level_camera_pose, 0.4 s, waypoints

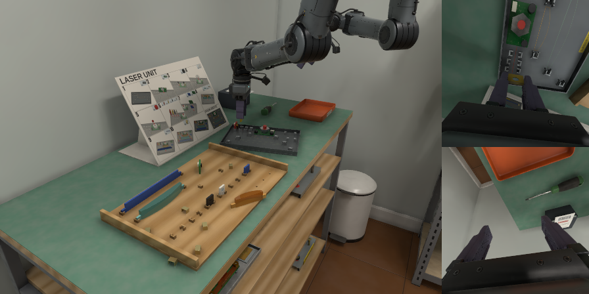R 386 296 1473, -36 88 32, -65 0 -76, 94. L 76 423 1155, 0 100 -1, -28 -1 -96, 29. Base. Camera 499, 0 44 90, 100 0 0
R596574618464588532435500424094 L519606539500600499472499404029 B500500500

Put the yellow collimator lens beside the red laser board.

R597574618464588531435500424094 L520612540500600499473499404000
